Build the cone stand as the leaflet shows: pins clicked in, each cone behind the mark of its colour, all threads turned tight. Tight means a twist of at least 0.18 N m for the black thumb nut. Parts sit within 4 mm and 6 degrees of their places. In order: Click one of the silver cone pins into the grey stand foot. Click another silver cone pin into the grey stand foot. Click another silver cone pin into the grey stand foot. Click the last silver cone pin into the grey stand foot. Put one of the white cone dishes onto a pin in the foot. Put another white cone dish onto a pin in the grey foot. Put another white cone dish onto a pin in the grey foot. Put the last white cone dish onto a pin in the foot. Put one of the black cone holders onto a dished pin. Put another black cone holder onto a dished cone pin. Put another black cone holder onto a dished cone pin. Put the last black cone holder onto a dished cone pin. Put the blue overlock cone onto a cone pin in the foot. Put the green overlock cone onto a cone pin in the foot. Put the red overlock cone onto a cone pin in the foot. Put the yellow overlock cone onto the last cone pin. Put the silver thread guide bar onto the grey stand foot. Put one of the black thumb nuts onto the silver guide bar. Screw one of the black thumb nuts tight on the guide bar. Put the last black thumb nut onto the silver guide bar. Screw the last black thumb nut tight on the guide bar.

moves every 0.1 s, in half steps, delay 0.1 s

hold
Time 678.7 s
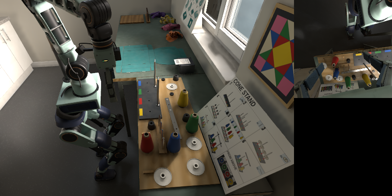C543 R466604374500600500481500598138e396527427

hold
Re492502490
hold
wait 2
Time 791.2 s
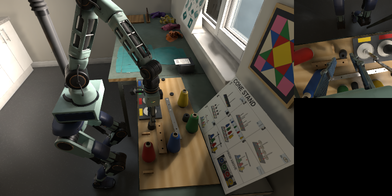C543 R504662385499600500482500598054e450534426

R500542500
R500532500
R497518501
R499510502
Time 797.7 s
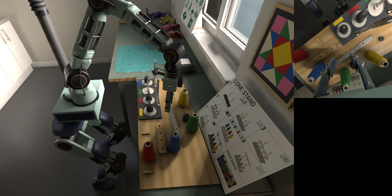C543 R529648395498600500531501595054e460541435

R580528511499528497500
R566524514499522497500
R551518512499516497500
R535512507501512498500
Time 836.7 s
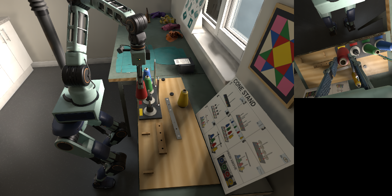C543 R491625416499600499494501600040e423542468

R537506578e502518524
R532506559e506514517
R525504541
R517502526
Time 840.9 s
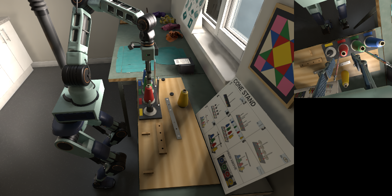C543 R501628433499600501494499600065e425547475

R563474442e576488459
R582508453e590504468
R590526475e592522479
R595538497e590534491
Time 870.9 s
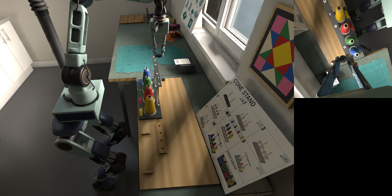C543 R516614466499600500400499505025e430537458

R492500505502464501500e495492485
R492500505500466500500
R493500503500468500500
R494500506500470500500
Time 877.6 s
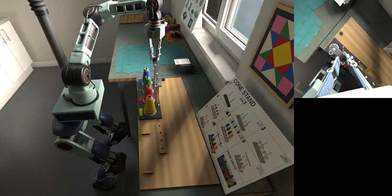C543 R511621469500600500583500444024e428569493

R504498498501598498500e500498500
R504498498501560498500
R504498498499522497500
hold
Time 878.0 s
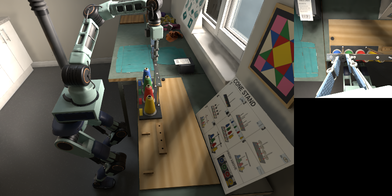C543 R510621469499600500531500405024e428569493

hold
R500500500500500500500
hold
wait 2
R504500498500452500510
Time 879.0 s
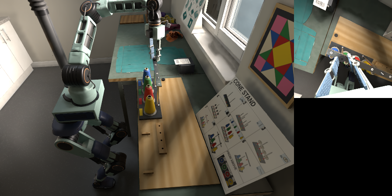C543 R511620469500600499574499433035e426563489

R500498500500390500500e491454464
R500500500499392502500
R500502500499392502500
R500500500500390500500
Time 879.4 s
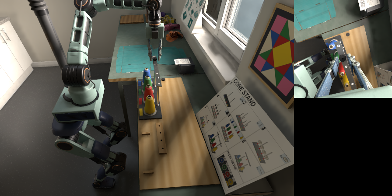C543 R511621469500600500600500510035e424552481

R500498500500392500500e496460453
R499498502500392500500
R500500500500392500500
R500500500500392500500e504468451
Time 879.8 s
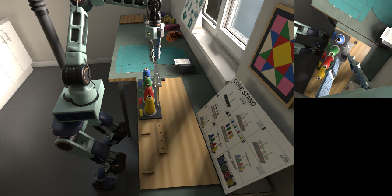C543 R511621469500600500560500580035e423543470

R500500500500394500500
R499500502498390499500
R500498500500392500500e510478457
R500500500499394502500
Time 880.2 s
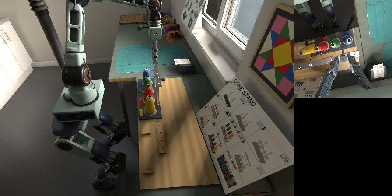C543 R511621469500600499481501598035e425536459

R500502500499392502500
R500500500500392500500e509488466
R500498500500392500500
R499500502500390500500
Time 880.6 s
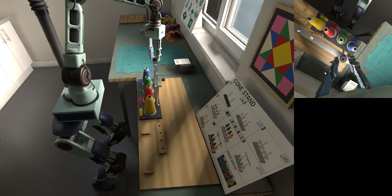C543 R511621469500600500415500553035e427533451

R500500500500390500500e507492476
R498500499500392500500
R500500500500392500500
R501500498499392502500
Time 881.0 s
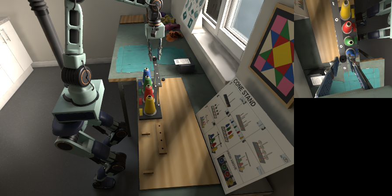C543 R511620469500600500404500473035e429531445

R500500500499392502500e505498491
R499500502500392500500
R500500500500400500500
R501500498500438500500
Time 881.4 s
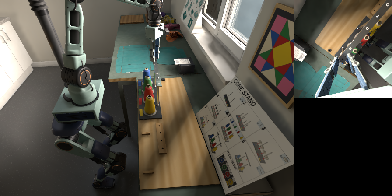C543 R511620469500600499455499411035e430530442

R502500501500484500488
R499500502500544500500
R500500500501588498500e492502514
R499500497500606500500
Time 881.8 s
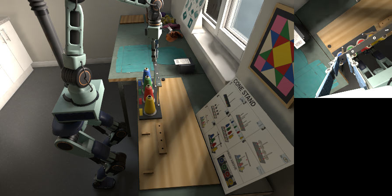C543 R511620469500600499467499406025e431530441

R499500497500612500500
R499500497500612500497
R501500498500612500500e492506521
R501500498500610500500
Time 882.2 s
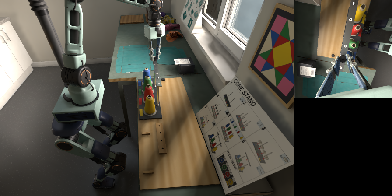C543 R511620469500600500408500461024e429531444

R501500498500610500500e490508524
R501500498500610500500
R501500498498610499500e488510532
R501500498498608499500
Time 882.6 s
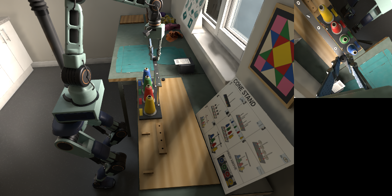C543 R511621469500600500409500543024e427532449

R501498498500610500500e488516539
R501498498500610500500
R501498498498610499500
R502498497498610499500e489524549
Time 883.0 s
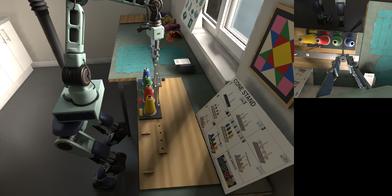C543 R511621469500600500470500596024e425536458

R502498497498610499500
R502498497499612497500e490534555
R502498497499612497500
R502498497498612499500e497542556
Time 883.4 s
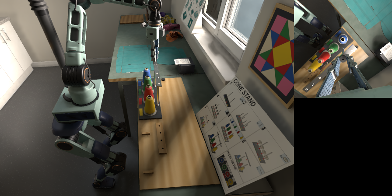C543 R511621470500600500551500586024e423541468

R502498497500608500500
R502498497498610499500e501548552
R502498497498610499500
R502498497498610499500
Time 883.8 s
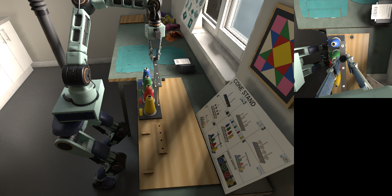C543 R511621470499600500598500519024e423551479

R502498497499604497500e507548542
R502498497499580497500
R502498497498552499500
R502498497498538499500
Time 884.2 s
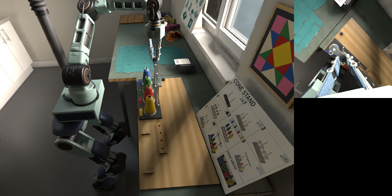C543 R511621470500600500586500448024e425560487

R502498497498536499500
R502498497500536500500
R502498497500542500500
R500498496498568499500e510534522
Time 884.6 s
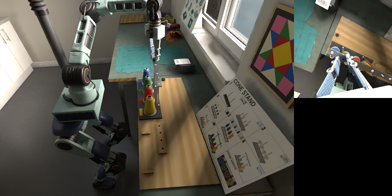C543 R511621470500600500567500426024e426563490

R502498497498586499500
R502498497500560500500
R502498497500522500500
hold
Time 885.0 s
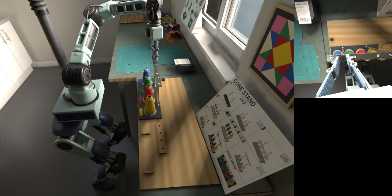C543 R511621470500600500524500403024e428569494

hold
R500498496498454499509
R500498496498408499500e486466480
R499498497500392500500
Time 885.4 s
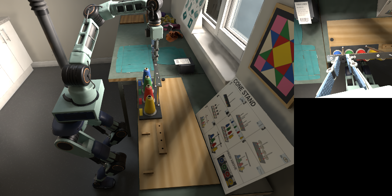C543 R511621469500600499535499406028e427568493

R502500501500390500500
R500500500499390502500e487454467
R499500502499392502500
R501500503500392500500
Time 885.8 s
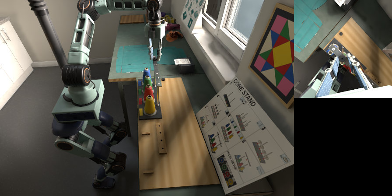C543 R511620469500600500593500463034e425558486

R500500500500392500500e491458460
R498500499500390500500
R499500502500390500500
R500500500500392500500e499462451
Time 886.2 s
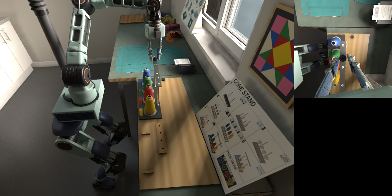C543 R511621469500600500590500543034e423548477

R500500500498394499500
R500500500498392499500
R500498500499392502500e508470451
R500500500499390502500
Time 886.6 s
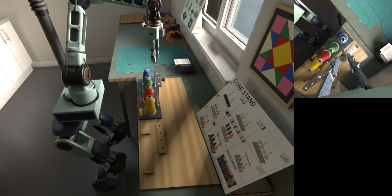C543 R511621469501600499530500595034e423540465

R500500500500392500500e510476457
R498498499500394500500
R499500502499392502500
R500500500499392502500e512488465
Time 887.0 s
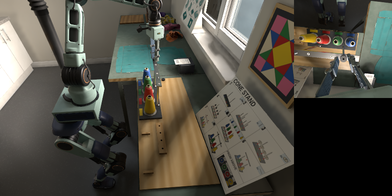C543 R511620469500600499450501586034e425534455

R500500500500392500500
R500500500500392500500
R500500500500392500500e508494479
R500500500500392500500
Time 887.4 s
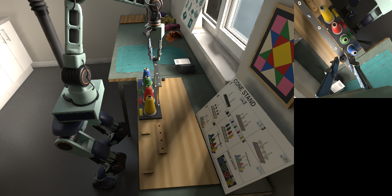C543 R511620469500600499402500522034e428532447

R500500500499392502500
R500500500499390502500
R500500500500390500500e506496487
R500500500500390500500
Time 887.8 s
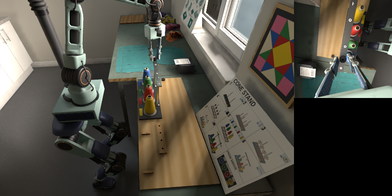C543 R511621469500600499418499443034e430531443

R500500500500400500500
R502500501500436500500
R500500500500484500489
R500500500500544500500
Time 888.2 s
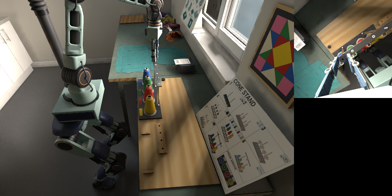C543 R511620469500600499473499404034e431530441

R500500500500590500500e494504513
R500500500500606500500
R498500499500610500500
R499500497501610498500e491504518
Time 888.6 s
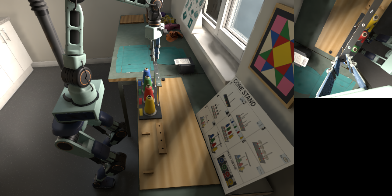C543 R511620469500600499427500432025e430531443

R499500497501610498497
R501500498500610500500
R501500498500608500500e492508528
R501500498500610500500
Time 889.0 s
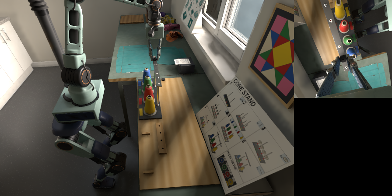C543 R511621469500600500400500508024e428532447

R501500498500610500500
R501498498500612500500e490512536
R501498498500610500500
R501498498498610499500e488520544
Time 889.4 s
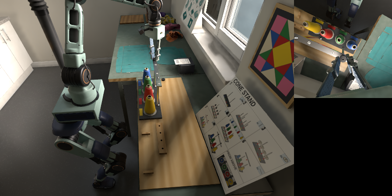C543 R511621469500600500439500580024e426534453

R501498498498610499500
R502498497500610500500e491528550
R502498497501610498500
R502498497498610499500
